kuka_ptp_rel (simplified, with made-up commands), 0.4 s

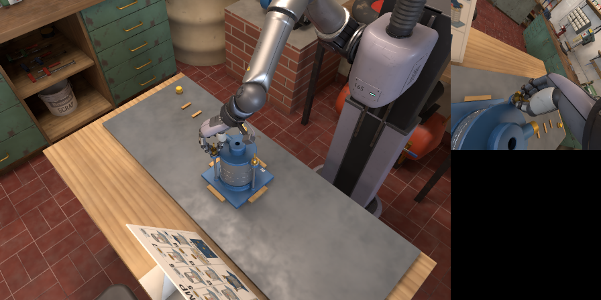R joints 142 7 16 91 -65 -49 96, 579 -169 1034, -1 1 -100, 69 -72 -1, 6, tips 11 29 104, 20 49 105, 5 47 105, -8 36 47. Torso joints 782. Base. Camera 937 291 1755, -41 -47 -78, -73 68 -3

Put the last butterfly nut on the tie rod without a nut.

PTP_REL {A1 -1.98, A2 -2.30, A3 -0.64, A4 -4.28, A5 4.38, A6 -5.15, A7 3.78}
GRIP(0.0)
SET_middle({middle_x 0.4, middle_y 1.4, middle_z 1.4})
